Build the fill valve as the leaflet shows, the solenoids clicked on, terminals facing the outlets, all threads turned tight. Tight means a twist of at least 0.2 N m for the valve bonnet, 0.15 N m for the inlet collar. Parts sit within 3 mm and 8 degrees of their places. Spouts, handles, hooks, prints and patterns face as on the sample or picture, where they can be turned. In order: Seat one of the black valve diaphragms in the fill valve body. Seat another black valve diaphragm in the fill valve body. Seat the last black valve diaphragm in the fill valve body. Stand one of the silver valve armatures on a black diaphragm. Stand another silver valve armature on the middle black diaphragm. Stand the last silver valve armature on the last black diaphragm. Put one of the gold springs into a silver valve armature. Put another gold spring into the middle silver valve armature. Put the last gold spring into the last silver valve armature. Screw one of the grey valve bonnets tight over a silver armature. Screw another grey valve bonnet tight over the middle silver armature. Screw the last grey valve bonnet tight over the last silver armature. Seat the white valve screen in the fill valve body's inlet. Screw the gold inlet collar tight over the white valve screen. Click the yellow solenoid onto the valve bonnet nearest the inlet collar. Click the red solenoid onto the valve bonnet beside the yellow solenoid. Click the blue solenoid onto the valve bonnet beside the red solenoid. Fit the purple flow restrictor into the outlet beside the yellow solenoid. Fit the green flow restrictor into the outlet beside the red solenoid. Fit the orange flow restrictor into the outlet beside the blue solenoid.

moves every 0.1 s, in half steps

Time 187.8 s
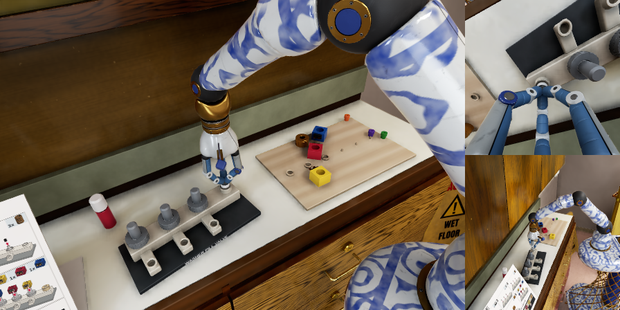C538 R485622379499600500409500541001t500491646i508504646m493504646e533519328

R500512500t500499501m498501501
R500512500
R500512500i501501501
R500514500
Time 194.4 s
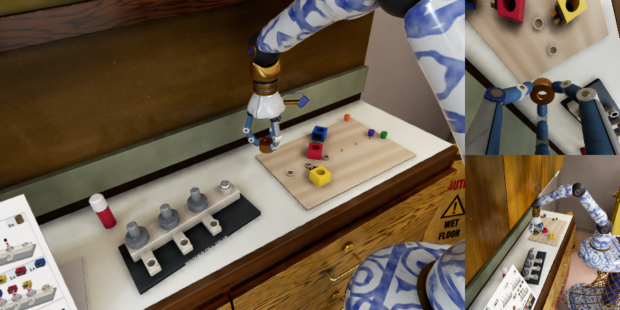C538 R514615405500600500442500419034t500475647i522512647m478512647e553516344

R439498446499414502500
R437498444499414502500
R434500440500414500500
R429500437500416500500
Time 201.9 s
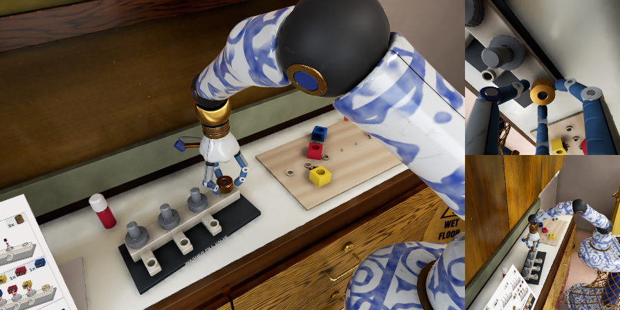C538 R485625379500600500547500588048t500468647i528516647m473516647e523524318

R502500501500400500500
R500498500500398500500e517490517
R500498500500396500500
R500500500500398500500
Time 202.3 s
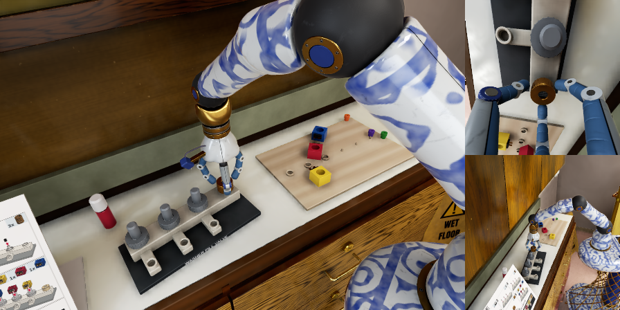C538 R485625379500600500481500598048t500468647i528516647m473516647e527522322

R501500503500400500500
R502500501500398500500
R500498500500396500500
R500498500500398500500
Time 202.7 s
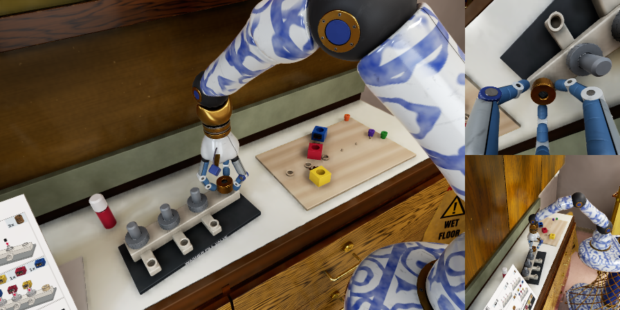C538 R485625379500600500412500548048t500468647i528516647m473516647e531520327

R500500500500398500500
R500500500500398500500e513498517
R500500500500398500500
R500500500500398500500
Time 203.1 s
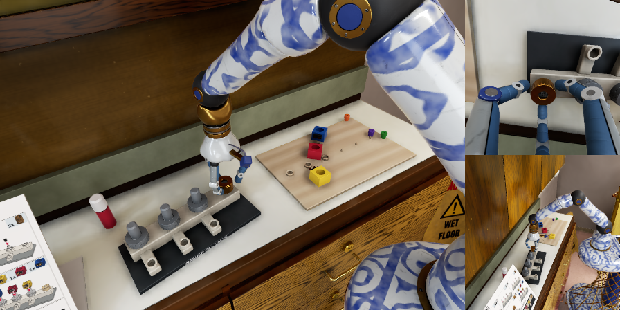C538 R485625379499600500404499473048t500468647i528516647m473516647e535519332

R502500501500398500500
R500498500500398500500
R500500500500398500500
R500500500500398500500
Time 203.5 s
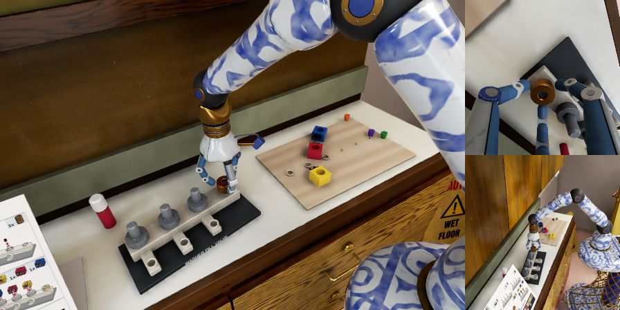C538 R485625379500600499451499413048t500468647i528516647m473516647e539519337

R500500500500398500500
R501500498502398501500
R501500498502402501500
R500498500500418500500e509502512
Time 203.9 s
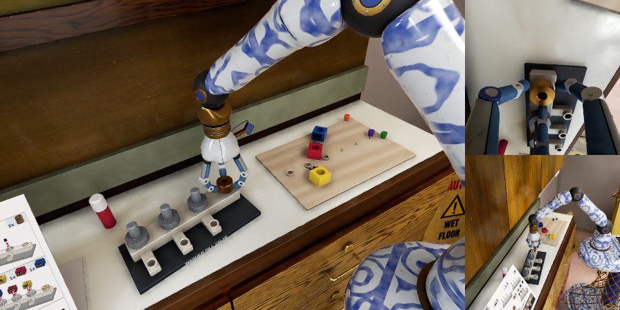C538 R485625379500600500525500403048t500468647i528516647m473516647e543519341

R499500502500438500500t500503500i497499500m502499500
R500500500500466500500t500506500i495497500m504498500
hold
Rt500506500i495497500m504498500
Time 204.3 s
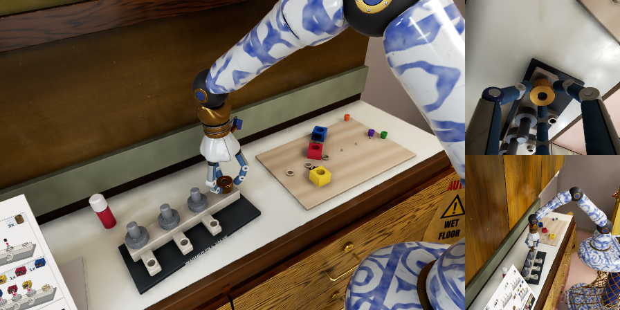C538 R485625379500600500552500415042t500472647i525514647m475515647e543520342

Rt500506500i495497500m501500500
Rt500501500i497499500
Rt500505498i493496497m507496498
R501500498500504500500t500509496i489493494m513492495
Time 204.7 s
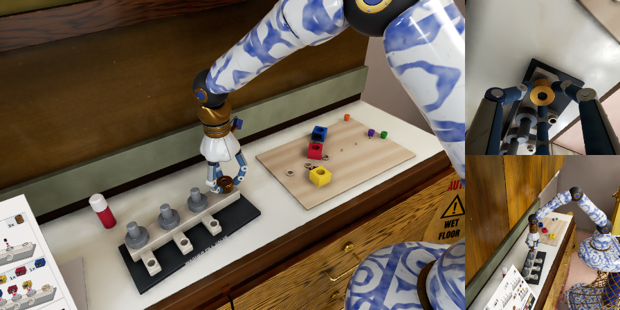C538 R485624379500600500552500415038t500474647i522513647m475514647e543520342

R500500500500524500500t500511496i488493494
R500500500500548500500t500510496m512493495
R500500500500574500500
R500500500500594500500t500510496i487494495m512492495
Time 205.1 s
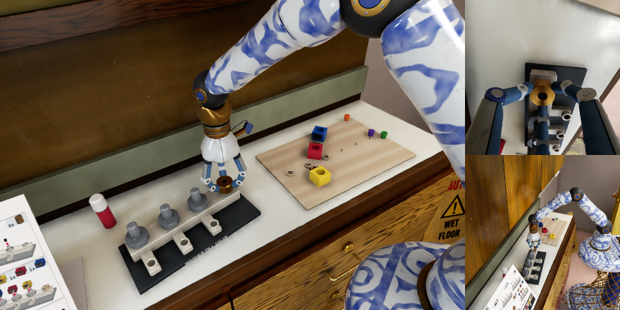C538 R485625379500600500510500401035t500475647i522512647m477514647e542519340

R500500500500602500500t500511495i486493493m514491493
R500498500500602500500t500512495i484492493m515489493
R500498500500604500500t500513495i483491492m516489492
R500498500500604500500
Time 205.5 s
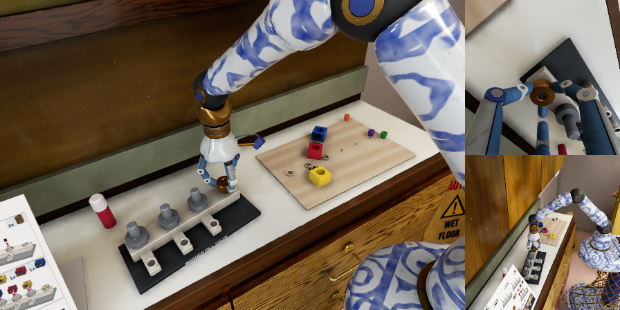C538 R485625379500600500437500422035t500475646i522512646m477514646e538519336

R499498502500602500500
R499498502500602500500
R499498502500602500500e477504475
R499498502500604500500
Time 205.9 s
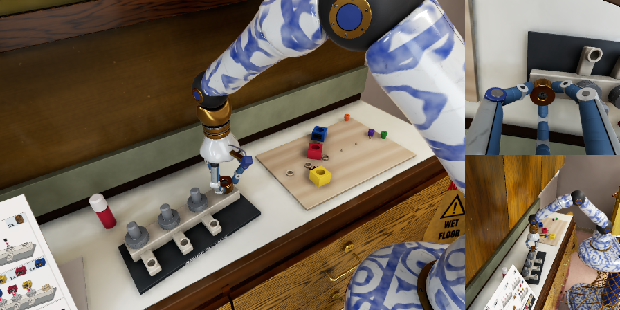C538 R485625379500600500401500489035t500475646i522512647m478514646e534519331

R501498503500604500500
R501498503500604500500
R501498503500604500500
R501498503500602500500i482492492m514488493
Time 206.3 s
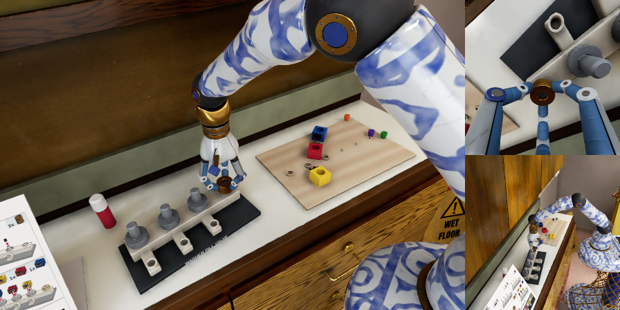C538 R485625379500600499423500563035t500475647i522512647m478514646e530520327

R502498501500602500500
R502498501500604500500
R504498501500604500500e478510473
R504498501502604501500
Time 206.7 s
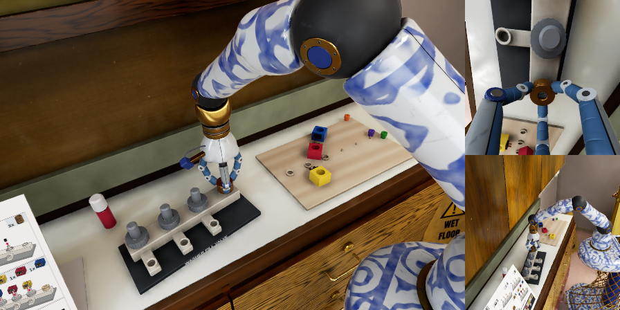C538 R484625379500600499490500600035t500475647i522512647m478513646e526522322

R502498501503602499500
R504498501500602500500
R504498501500602500500
R504498499500604500500
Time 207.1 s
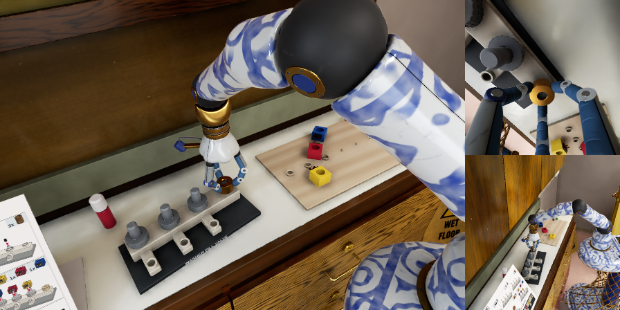C538 R484625379500600500563500577035t500475647i522512647m477513646e522525317

R503498499500604500500
R503498499500604500500
R503498499500602500500
R503498499500602500500e478522477
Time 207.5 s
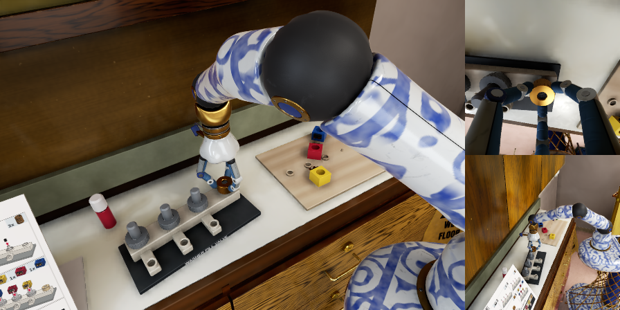C538 R485625379500600500600500510035t500475647i521512646m477513646e518529313

R503498499500602500500
R501498498500600500500
R501498498500584500500
R501498498500562500500
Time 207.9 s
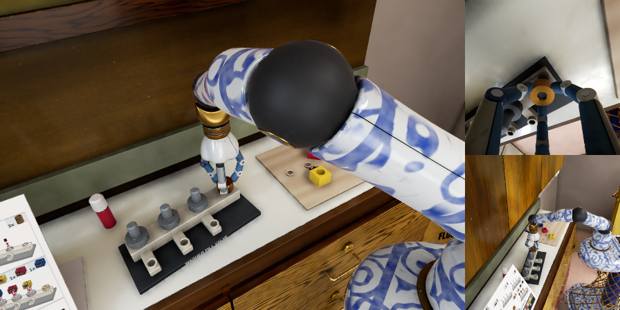C538 R485625379500600500583500445035t500475647i521512647m477513646e514533309

R501498498500534500500
hold
hold
Rt500510496i487494495m511492495
R501498498500496500500t500504499i496498499m504497499
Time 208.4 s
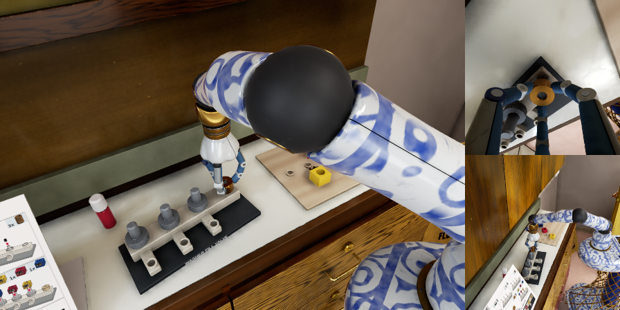C538 R485625379500600500577500437035t500475647i521512647m477513646e513534309

Rt500499500i501500500m499500500
R501498498498492499500t500499500i501501500m499501500
R501498498498472499500t500498500i501501500m498501500
R500500500500450500500i501501500m498501500
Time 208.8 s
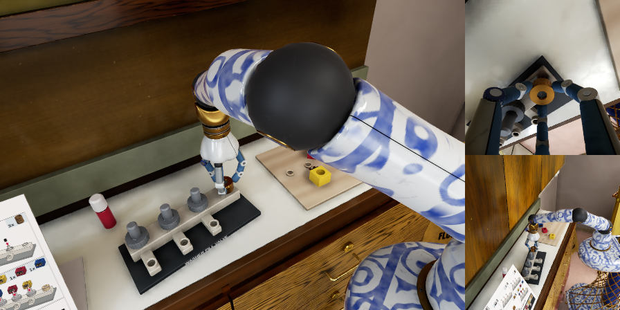C538 R485625379500600499581500442039t500472647i524513647m476514647e514533309

R500500500500426500500t500496499i504503499m496502500e510488508
R500498500500406500500t500496499i505503499m498502500
R500500500500398500500i503502500
R502500501500398500500t500499500
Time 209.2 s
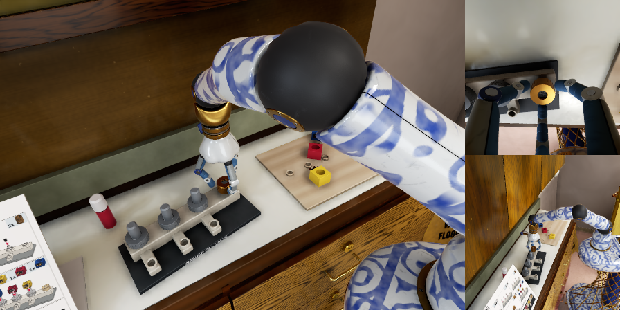C538 R485625379500600499600500508048t500468646i528516646m473516647e517530312

R502498501500398500500
R500498500500398500500
R500500500500398500500e517486517
R500500500500396500500
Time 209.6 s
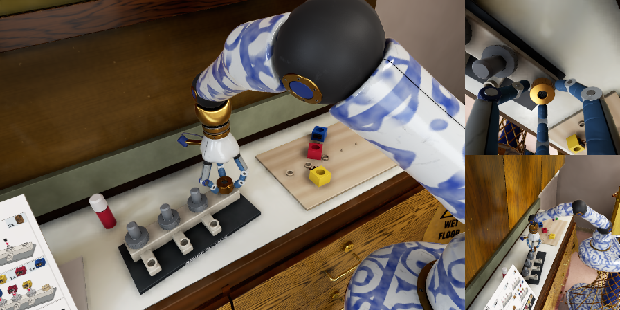C538 R485625379500600500572500569048t500468647i528516647m473516647e521526317

R499500502500398500500
R502498501499398502500
R500498500499398502500
R500498500500396500500
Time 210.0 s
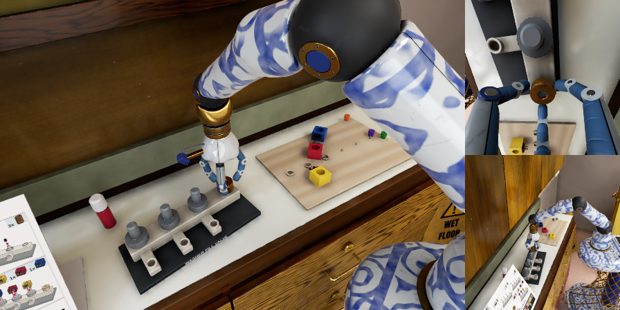C538 R485625379499600500493500600048t500468647i528516647m473516647e526522322

R500500500500398500500
R500500500500398500500e513494517
R500500500500398500500
R500500500500398500500
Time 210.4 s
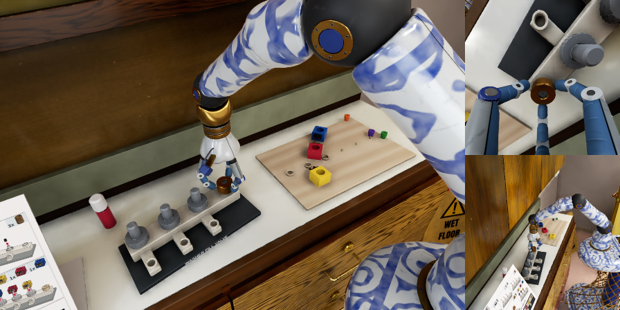C538 R485625379499600499424500566048t500468647i528516647m473516647e529521326

R502500501500396500500
R502498501500396500500
R500498500500398500500
R500500500500398500500
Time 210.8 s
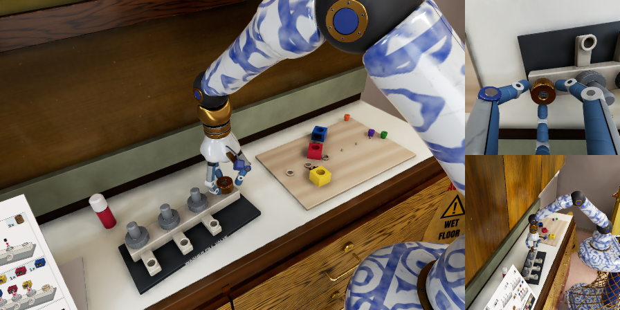C538 R485625379500600499400500493048t500468647i528516647m473516647e534519331

R500500500500398500500
R500500500500398500500
R500500500500398500500
R500500500502398501500e514498515
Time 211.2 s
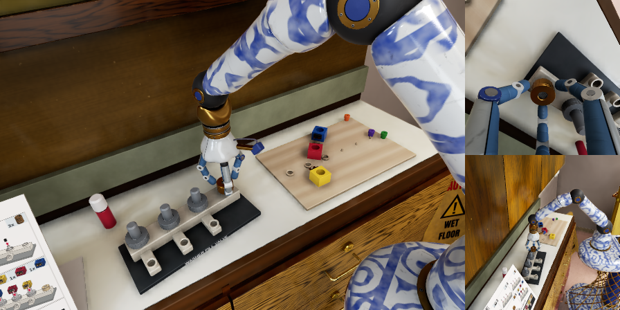C538 R485625379500600499427499431048t500468647i528516647m473516647e538519336

R500500500502396501500
R500498500500396500500
R502500501500398500500
R500500500500402500500
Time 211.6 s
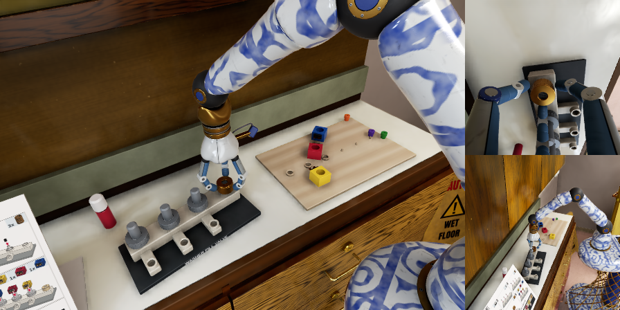C538 R485625379500600500497500400048t500468647i528516647m473516647e541519340

R500500500500418500500
R500500500500438500500t500503500i497498500m503498500
R501500498500466500500t500505500i495497500m504497500
Rt500505500m504497500
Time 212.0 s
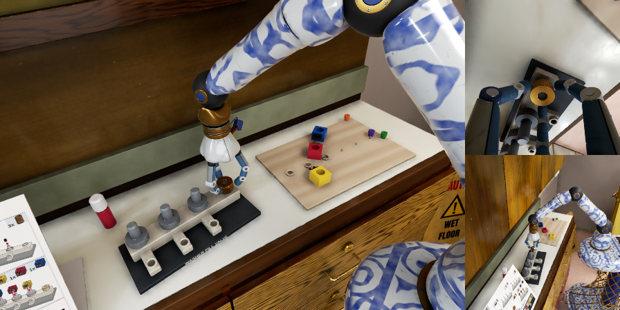C538 R485625379500600500551500414045t500469647i527515647m474515647e544520343

Rt500505500i495497500m505497500
Rt500501500i495497500m501500500
Ri498499499m502499499
Rt500506498i492496497m508495497
R500500500500504500500t500510496i488493494m514492494
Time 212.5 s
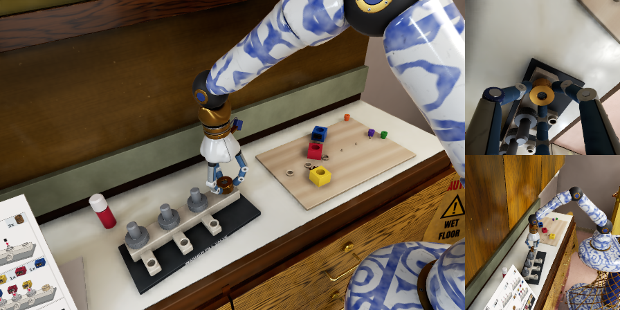C538 R485625379500600500552500415038t500473647i522513647m476514647e544520343

R500500500500524500500t500510496
R500500500500548500500
R500498500500574500500m512492495e484498479
R500498500500594500500t500509497i487494495m513491495
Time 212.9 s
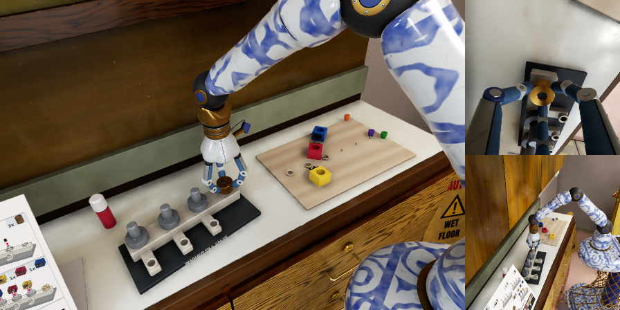C538 R485625379500600500520500402036t500474646i522512647m477514647e542519340

R500498500500600500500t500511496i486493493m515490493
R499498502500600500500t500512495i484492492m516489492
R499498502500602500500t500513495i483491492m517489492
R502498501500602500500
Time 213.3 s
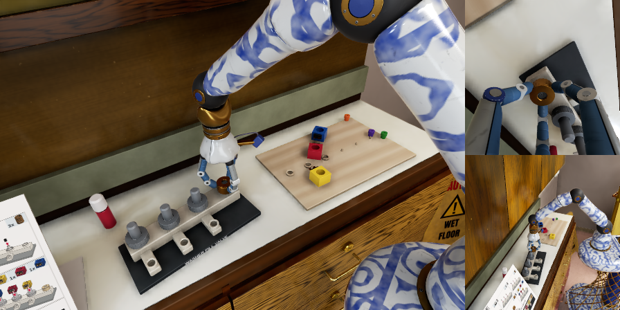C538 R485625379500600500455500411036t500474646i522513646m477514647e538519336

R502498501500602500500
R499498502500602500500
R499498502500602500500
R502498501500602500500e478504473
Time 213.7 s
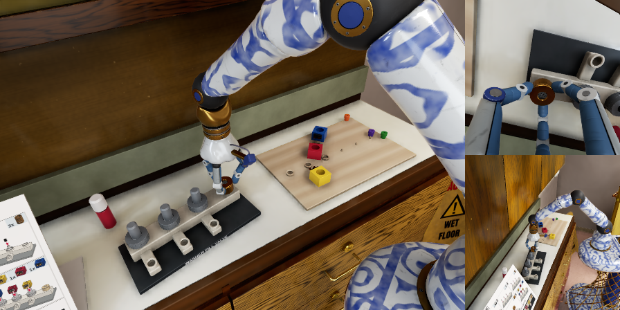C538 R485625379500600500402500478035t500475646i522512647m478514646e535520332

R502498501500602500500
R502498501500600500500m515487492
R502498501500602500500
R502498501500602500500
